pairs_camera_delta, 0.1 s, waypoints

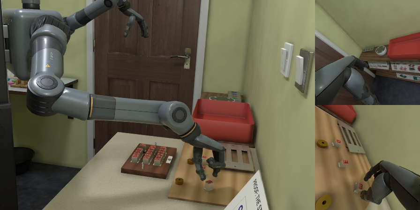R 157 206 971, 9 99 8, 94 -11 33, 15, tips 17 24 124, 25 69 125, 6 43 75, -13 40 67. L -109 -356 1649, -5 96 26, -83 10 -54, 96, tips 17 13 122, 29 -106 123, 6 -107 125, -18 -107 121. Camera 506, 5 -96 -26

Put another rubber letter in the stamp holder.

R: position x=+1 y=+20 z=+7 rotation rx=+0.0 ry=+0.0 rz=-0.1 grip=+1 thumb thumb_x=+0 thumb_y=+0 thumb_z=+0 index index_x=+0 index_y=+0 index_z=+0 middle middle_x=+0 middle_y=+0 middle_z=+0 ring ring_x=+0 ring_y=+0 ring_z=-1 | L: position x=+1 y=+1 z=+0
